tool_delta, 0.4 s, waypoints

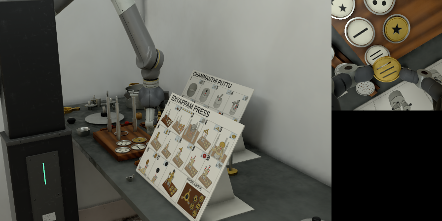R -63 564 1665, 1 99 14, 12 -14 98, 40, tips 0 -33 159, 30 108 170, 0 30 160, -30 94 176. Base. Camera 1437, -1 29 96, 100 3 0

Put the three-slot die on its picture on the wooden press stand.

R498485521499499499485t500508496i500500500m500489496r500500500 B500500499
